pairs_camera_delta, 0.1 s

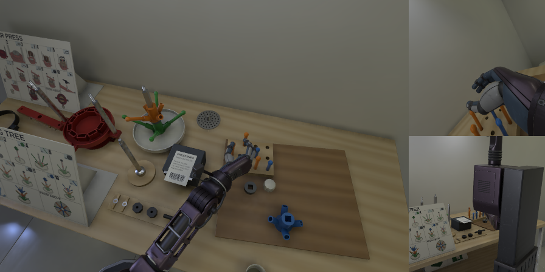R 103 24 664, 11 -69 71, 95 -14 -29, 26, tips 13 20 104, 20 58 105, 5 58 105, -8 34 55, -18 33 50. Base. Camera 747, -5 -56 -83

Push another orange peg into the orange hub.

position x=+34 y=+16 z=+14 rotation rx=+3.3 ry=-3.2 rz=+8.7 grip=+1 thumb thumb_x=+0 thumb_y=+0 thumb_z=+0 little little_x=+0 little_y=-1 little_z=-1 | base forward=+0 left=+0 turn_left=+0.0
